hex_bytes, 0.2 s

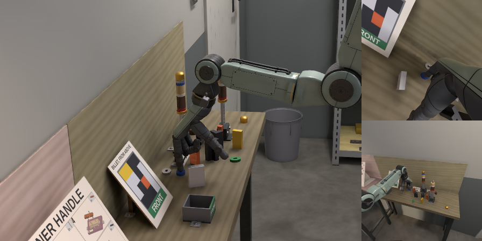R 23 700 1522, 35 93 -12, -88 37 30, 83, tips 19 -13 148, 19 126 148, 8 52 89, -13 48 79. Camera 748, -2 36 93, 100 5 0

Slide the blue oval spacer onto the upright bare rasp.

83179282680080080047D800800800800800800800800800800800800
